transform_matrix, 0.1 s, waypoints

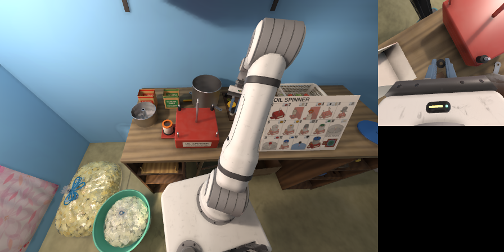R 449 -231 143, -38 28 -88, 60 80 0, 20. Base. Camera -4 132 689, 59 -15 -80, -24 -97 0
matrix: -0.704 0.601 -0.378 0.449 0.529 0.799 0.285 -0.231 0.474 0.000 -0.881 0.143; gripper: 0.020
base: 0.000 0.000 0.000

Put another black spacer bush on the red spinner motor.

matrix: -0.807 0.398 -0.436 0.393 0.348 0.917 0.193 -0.155 0.477 0.004 -0.879 0.163; gripper: 0.015
